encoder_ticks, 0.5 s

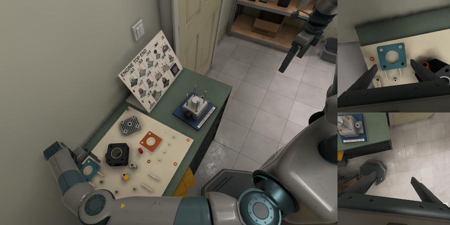R joints 159 -16 130 133 35 50 109, 354 -400 328, 0 0 -100, 0 -100 0, 128. L joints 89 56 -108 51 -77 79 12, 645 633 44, -7 -3 -100, 30 -95 1, 120. Torso joints 742. Base. Camera 168 412 988, 44 -27 -86, -62 -78 -6
3855,1868,3523,3561,2446,2622,3289,128,3065,2681,816,2631,1175,2952,2180,120,742,0,0,2048

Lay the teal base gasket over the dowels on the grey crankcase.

3855,1868,3523,3561,2446,2622,3289,128,3043,2671,816,2617,1174,2937,2181,120,742,0,0,2048
